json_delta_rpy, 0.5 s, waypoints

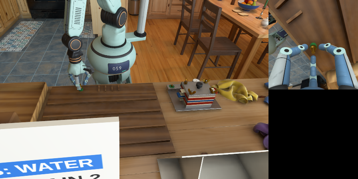R 195 -271 45, 0 1 -100, 26 -97 -1, 36, tips 0 -26 146, 23 13 146, -23 13 146. Base. Camera 1040 -329 681, -70 32 -63, 38 92 5

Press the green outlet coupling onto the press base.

{"arm": {"position": {"x": 0.3, "y": 0.0, "z": -0.1}, "grip": 0.17, "thumb": {"thumb_x": 0.0, "thumb_y": 6.8, "thumb_z": 0.0}, "index": {"index_x": -6.3, "index_y": -3.2, "index_z": 0.1}, "middle": {"middle_x": 5.8, "middle_y": -3.1, "middle_z": 0.0}}, "base": {"forward": -0.1, "left": 0.1, "turn_left": 0.0}}
